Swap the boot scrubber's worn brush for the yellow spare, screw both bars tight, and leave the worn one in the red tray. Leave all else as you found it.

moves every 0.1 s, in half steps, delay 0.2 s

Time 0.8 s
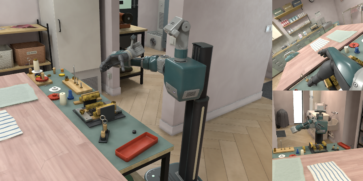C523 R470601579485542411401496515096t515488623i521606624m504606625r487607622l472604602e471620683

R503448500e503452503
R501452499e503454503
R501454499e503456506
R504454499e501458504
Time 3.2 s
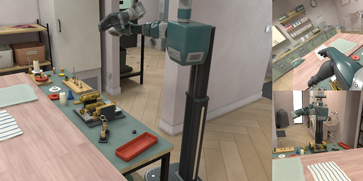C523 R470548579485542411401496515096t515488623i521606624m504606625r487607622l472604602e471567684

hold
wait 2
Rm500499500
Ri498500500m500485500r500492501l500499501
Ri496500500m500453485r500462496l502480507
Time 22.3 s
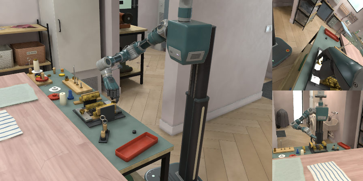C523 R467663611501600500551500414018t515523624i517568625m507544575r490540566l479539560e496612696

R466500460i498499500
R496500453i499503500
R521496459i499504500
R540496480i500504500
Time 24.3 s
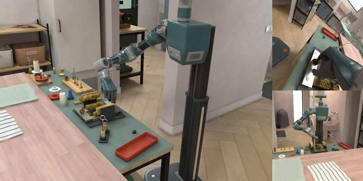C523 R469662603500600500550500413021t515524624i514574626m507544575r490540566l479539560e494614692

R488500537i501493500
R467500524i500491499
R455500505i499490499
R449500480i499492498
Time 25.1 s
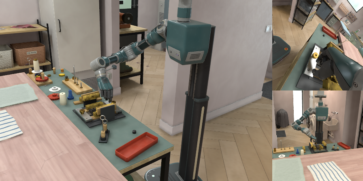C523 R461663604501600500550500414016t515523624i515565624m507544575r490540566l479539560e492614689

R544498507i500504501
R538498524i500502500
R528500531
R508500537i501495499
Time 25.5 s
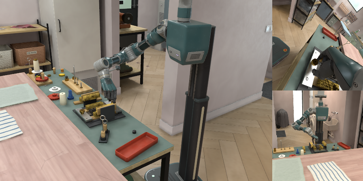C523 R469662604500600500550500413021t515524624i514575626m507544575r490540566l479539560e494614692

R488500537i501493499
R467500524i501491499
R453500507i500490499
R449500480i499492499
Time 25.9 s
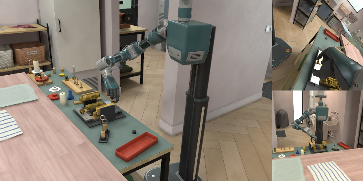C523 R468662611501600500551500414019t515523624i518571626m507544575r490540566l479539560e496612696

R461500460
R493500453i499502500
R520496458i498503500
R540496480i499504500
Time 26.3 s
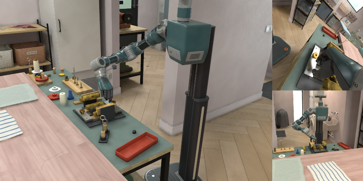C523 R461662604501600500550500414016t515523624i516565625m507544575r490540566l479539560e492614689

R542498506
R528500511
R513500507i501499500
Ri501496500
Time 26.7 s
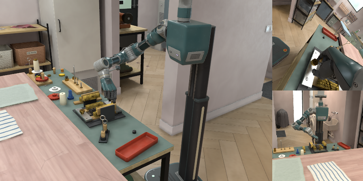C523 R468662602500600500550500413020t515524624i514573625m507544575r490540566l479539560e494614691

hold
R504500504i501495500
R511500514i501494500
R517500526i501493499
R507500538i501492499
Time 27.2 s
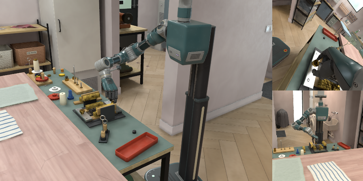C523 R469662603500600500550500413021t515523624i515574626m507544575r490540566l479539560e494614692

R488500540i501490499
R466500525
R455500503i500492498
R456498479i499497499
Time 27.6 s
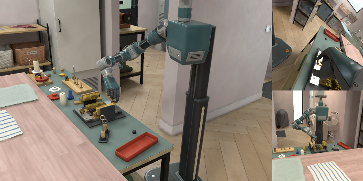C523 R468662610500600500550500414017t515523624i516567626m507544575r490540566l479539560e496612696

R469498463i499502500
R495498458i499505501
R520498461i499505501
R538498482e504500504
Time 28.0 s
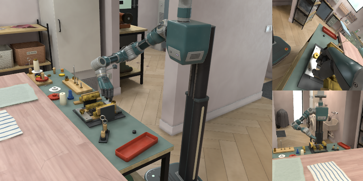C523 R461662604500600500550500414016t515524624i515566625m507544575r490540566l479539560e492614689

R542498503i500502500
R530498510
R516500507
hold
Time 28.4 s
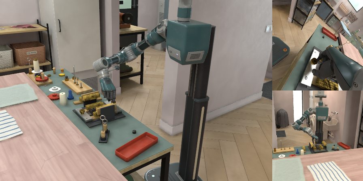C523 R467662602500600500550500413020t515524624i514573626m507544575r490540566l479539560e493614691

Ri501495499
R503500503
R511500514i501494499
R517500528i501493499
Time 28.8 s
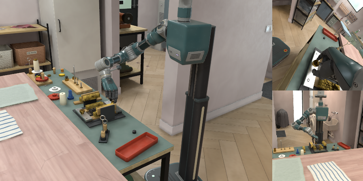C523 R468662602500600500550500413020t515524624i515573626m507544575r490540566l479539560e494614691

R507500538
R487500538i501491499
R467500524i500493499
R458500503500502500500i499498500
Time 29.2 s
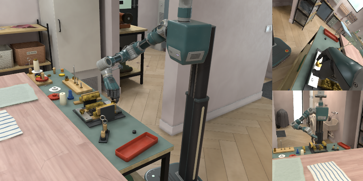C523 R470662609500600500550500414017t515523624i516568625m507544575r490540566l479539560e496612697

R462498479i499502500
R473498464i499505501
R497498458
R520498461
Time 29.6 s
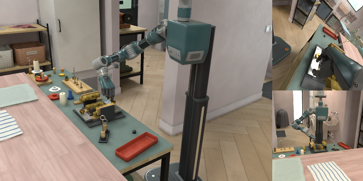C523 R462662608500600500550500413016t515523624i515566625m507544575r490540566l479539560e493613691

R537498480
R542498503
R530500510
R514500506
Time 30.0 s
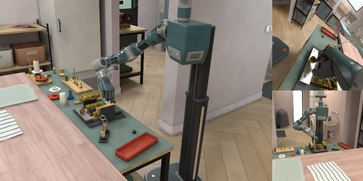C523 R466662602500600500550500413018t515524624i515570626m507544575r490540566l479539560e493614690

hold
Ri501497499
R503500500t500503500
R507502493t500505500i500498500
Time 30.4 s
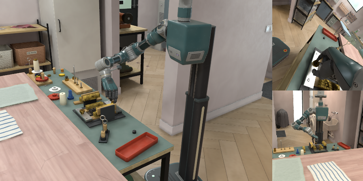C523 R468661603500600500549500413019t515524624i514572626m507544575r490540566l479539560e494614691

R510504487i500499500
R509504489t500504500
R504502493500494500500t500504500i500501500
R503500497500468500500t500501500i500498500
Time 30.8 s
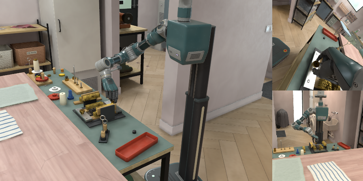C523 R469662601500600500550500413015t515528624i515571625m507544575r490540566l479539560e494615690

R503498497501446501500t501505499i501493499m500500498r500500499l500500499
R501498496500456500500t501510497i501488497m500500497r500500497l501500497
Rt501513496i502486497m500500497
R504498499i501489497m500500497r500500497l501501497
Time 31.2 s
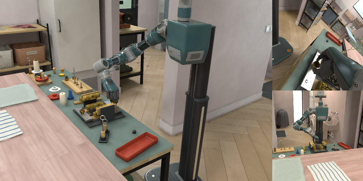C523 R469662601500600500569500428012t515529624i515568625m507544573r490540565l478539559e490614684

Rt500514496i501488497m500500497r500500497l501500497
Rm500500497
R504496499499500501500i502488497m500500497r500500497l500500498
R504492499497500503500t501514496m500500497l500500498
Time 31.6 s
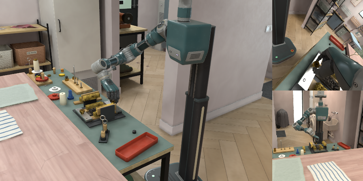C523 R469662601500600500572500430011t515529624i515567625m507544569r490540561l479539555e490614684

Rm500500497r500501497l500500498
R501496499
Rm500500497l500501498
Rm500501498r499501498
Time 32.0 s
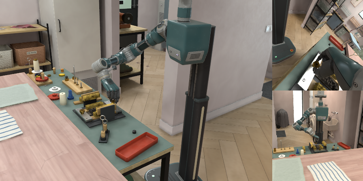C523 R469661601499600499572500430011t515529624i516567625m507544566r490541558l479539553e490614685

R503496500
R503486500497500500500
R503472500m500501499r500502499l500501500
R503452497
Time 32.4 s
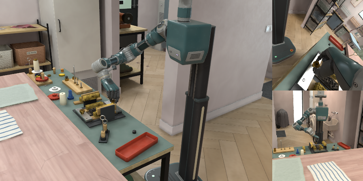C523 R469660601499600498572499430011t515530624i516567625m507545564r490542556l479540551e490614685

R503436494500502500500
R510430473500504500500
R517434446501506499500
R526454418503506500500
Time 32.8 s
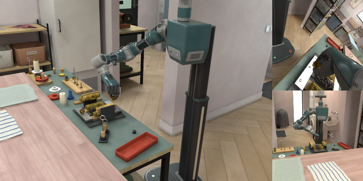C523 R470649599499600497571498429012t515530624i516567625m507545563r490543556l478541551e487611685

R530474403503506500500
R530488397501506499500
R530494397500506500500
R532502398500506500500
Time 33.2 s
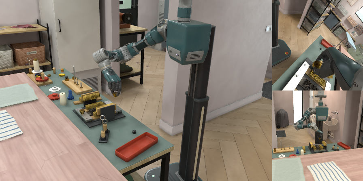C523 R475642580500600499567499426012t515530624i516567625m507545563r490543556l478541551e482613670

R533508400500506500500
R530520403500506500500
R527536408500506500500
R522562431500506500500
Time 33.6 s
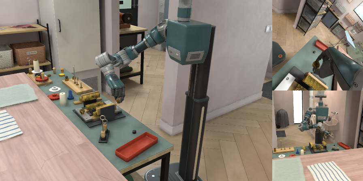C523 R480644560500600500564500423012t515530624i516567625m507545563r490543556l478541551e481615652

R514584458e520524472
R509596483499504501500
R504592496
R503572500
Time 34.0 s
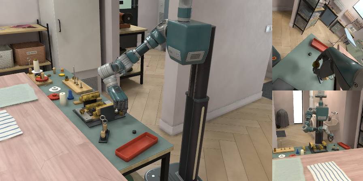C523 R483660549500600500562500421012t515530624i516567625m507545563r490543556l478541551e485620644

R503548500
R501522499
R503508500
hold
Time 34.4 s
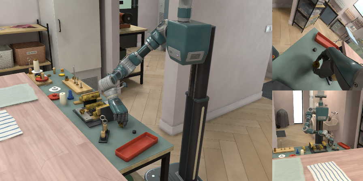C523 R483672550500600500561500421012t515530624i516567625m507545563r490543556l478541551e489623644

hold
hold
Rt502510498i501491498
R503496500t500503499i500497499
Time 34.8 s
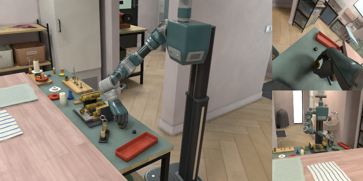C523 R483672550500600499561500421012t515530624i516567625m507545563r490543556l478541551e489623644

Rt500499500i500501500
Ri500501500
Rt500498500i500502500
Rt500498500i500502500
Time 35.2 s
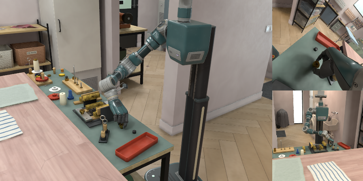C523 R483671550500600500561500421014t515528624i515569625m507545563r490543556l478541551e489623644

R503496497t500498500
R503478497t500491500i500507500m500499504r500499502l500499502
R501456499500502500500t500491500i500506500m500499506r500498506l500499503
R501428501500512500500m500500506r500499504
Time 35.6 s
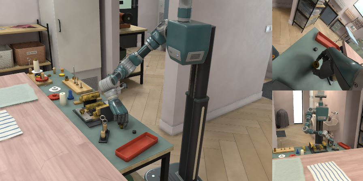C523 R483668549500600499561500421022t515523624i515574625m507545565r490543557l478541552e488623644

R503408503503522500500m499500506r500497504l501499505
R497400517500536500500m499499505r500498504
R490412538500548500500t500499500m500499504l501499504
R483436565500560500500
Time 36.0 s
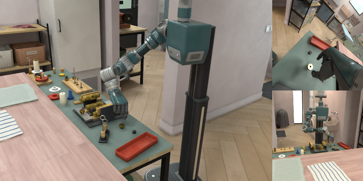C523 R483653551500600500549500413028t515518624i515576625m506544572r490540562l479539557e485619648

R478460580501566499500m500500501r500500502l500500502
R474480590501570499500m500500501l500500501
R473490592501570499500r500501501
R474498593500570500500r500501501
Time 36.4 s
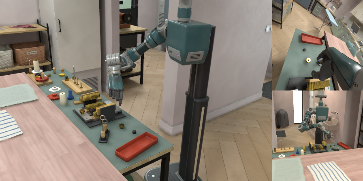C523 R477642569499600500498500400028t515517624i515576625m506544574r490539565l479539560e486619666

R474504593500570500500
R475516589500570500500
R475528583500570500500
R478548575501570499500
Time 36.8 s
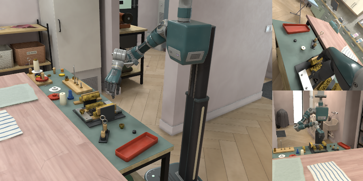C523 R472643586499600500456500410028t515517624i515576625m506544574r490540566l479539560e495620685

R483566562501566499500
R491572540500552500500
R497566517500534500500
R500542503501518501500
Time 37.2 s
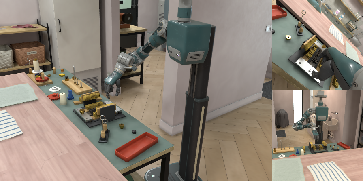C523 R468655600499600500421499439028t515517624i515576625m506544574r490540566l479539560e507625693

R501516499501506501500
hold
hold
R503510500
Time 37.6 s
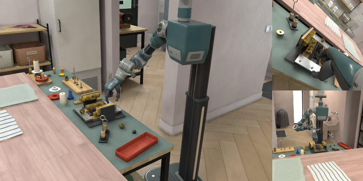C523 R468660600499600501417499445028t515517624i515576625m506544574r490540566l479539560e510627692

R504522499
R504528499
R504524499
R503522500
R503520500
